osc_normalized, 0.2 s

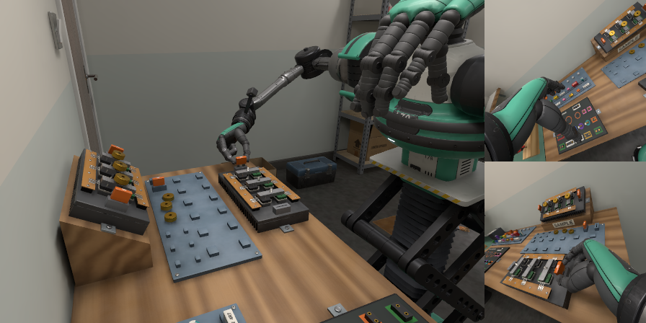R 430 -252 64, -1 85 -52, 100 1 0, 13, tips 14 27 124, 16 64 125, 7 45 63, -10 43 56, -22 42 51. L 431 242 319, 0 0 -100, -100 0 0, 96, tips 15 12 123, 21 -106 124, 4 -106 125, -13 -107 122, -28 -104 102. Base. Camera 736 500 387, -36 -85 -38, -92 39 0

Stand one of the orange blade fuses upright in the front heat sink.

[0.000, -0.002, -0.011, 0.000, 0.000, 0.000, 1.00, 0.000, 0.000, 0.000, 0.000, 0.000, 0.000, 0.000, 0.000, 0.000, 0.000, 0.000, 0.000, 0.000, 0.000, 0.000, 0.000, 0.000, 0.000, 0.000, 0.000, 0.000, -1.00, 0.000, 0.000, 0.000, 0.000, 0.000, 0.000, 0.000, 0.000, 0.000, 0.000, 0.000, 0.000, 0.000, 0.000, 0.000, 0.000, 0.000, 0.000]
